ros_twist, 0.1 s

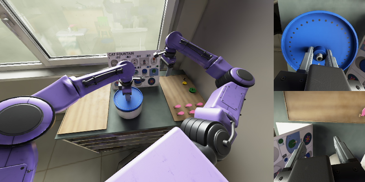R 460 -500 196, 0 0 -100, -97 23 0, 74. L 440 -183 141, 0 1 -100, 87 -50 -1, 33. Base. Head -32 50. Camera 115 -42 612, 54 -34 -77, -54 -84 0

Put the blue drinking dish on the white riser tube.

right_twist: {linear: {x: 0.000, y: 0.000, z: 0.000}, angular: {x: 0.00, y: 0.00, z: 0.00}}
right_gripper: {position: 0.074}
left_twist: {linear: {x: 0.000, y: 0.001, z: -0.036}, angular: {x: 0.00, y: 0.00, z: 0.00}}
left_gripper: {position: 0.001}
cmd_vel: {linear: {x: 0.000, y: 0.000}, angular: {z: 0.00}}
head: {pan: 0.00, tilt: 0.00}
